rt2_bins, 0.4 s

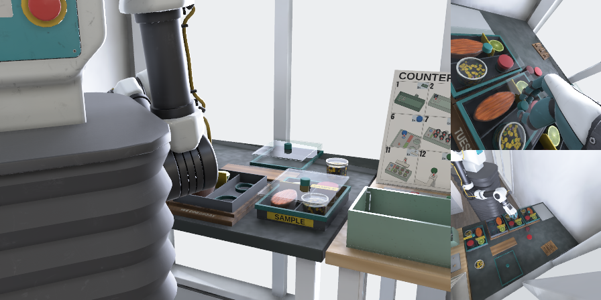R 414 -298 83, 1 0 -100, 92 -38 1, 20, tips 15 30 124, 25 65 125, 6 64 124, -10 43 56, -22 42 51. Base. Camera -701 4 439, 88 -37 -28, -39 -92 -2

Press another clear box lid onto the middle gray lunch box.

0 128 128 128 128 128 128 65 129 105 127 127 142 128 128 143 129 128 127 133 128 127 133 128 128 128
